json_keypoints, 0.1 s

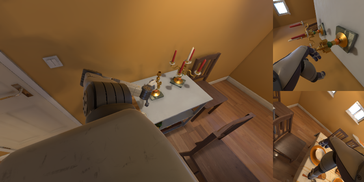R 487 -390 1321, 0 0 -100, 100 0 0, 96, tips 15 -12 123, 21 106 124, 4 106 125, -13 107 122, -28 104 102. L 400 551 1007, 7 87 -48, -99 13 9, 44, tips 15 -17 124, 23 -76 126, 7 -76 125, -10 -41 66, -22 -39 59. Base. Head 66 50. Camera 80 71 1601, 26 59 -77, 92 -40 0
{"right": {"points": [487.2, -390.6, 1441.0, 429.3, -390.4, 1321.0, 545.3, -390.4, 1321.0], "thumb": [14.9, -12.0, 123.1], "index": [21.1, 105.6, 124.2], "middle": [3.9, 106.3, 125.3], "ring": [-12.6, 106.7, 121.6], "little": [-28.2, 104.4, 102.2]}, "left": {"points": [391.9, 446.1, 1064.9, 368.4, 555.0, 1010.2, 431.5, 546.9, 1004.3], "thumb": [14.7, -17.4, 124.4], "index": [23.2, -76.4, 125.8], "middle": [6.7, -76.2, 125.4], "ring": [-10.0, -40.6, 66.0], "little": [-21.7, -39.4, 59.5]}, "base": [0.0, 0.0, 0.000], "head": [1.159, 0.873]}

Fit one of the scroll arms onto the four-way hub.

{"right": {"points": [487.5, -390.6, 1441.0, 429.6, -390.6, 1321.0, 545.6, -390.6, 1321.0]}, "left": {"points": [358.6, 465.2, 1078.5, 336.4, 567.6, 1012.0, 398.8, 556.9, 1005.2], "thumb": [14.8, -17.7, 124.4], "index": [23.2, -76.5, 125.8], "middle": [6.7, -76.3, 125.3], "ring": [-10.0, -40.5, 65.8], "little": [-21.5, -39.4, 59.5]}, "base": [-0.1, -0.1, 0.000], "head": [1.157, 0.872]}
